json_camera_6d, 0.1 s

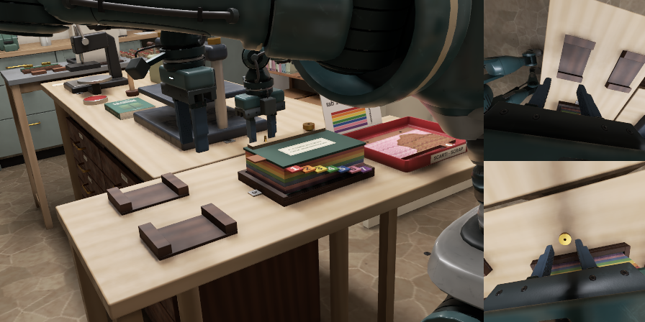R 50 -46 1163, 8 93 37, 86 -25 45, 42. L -79 -34 795, 8 93 35, -50 -26 82, 50. Base. Camera 423, -8 -93 -35
{"right": {"position": [0.050, -0.046, 1.163], "rotation": [-0.506, -0.280, 0.816, 0.859, -0.249, 0.447], "gripper": 0.042}, "left": {"position": [-0.079, -0.034, 0.795], "rotation": [-0.860, 0.243, -0.449, -0.503, -0.261, 0.824], "gripper": 0.050}, "base": [0.000, 0.000, 0.000]}

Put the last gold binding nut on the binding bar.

{"right": {"position": [0.051, -0.041, 1.166], "rotation": [-0.505, -0.282, 0.816, 0.860, -0.249, 0.446], "gripper": 0.042}, "left": {"position": [-0.079, -0.034, 0.795], "rotation": [-0.860, 0.243, -0.449, -0.504, -0.261, 0.824], "gripper": 0.050}, "base": [0.000, 0.000, 0.000]}
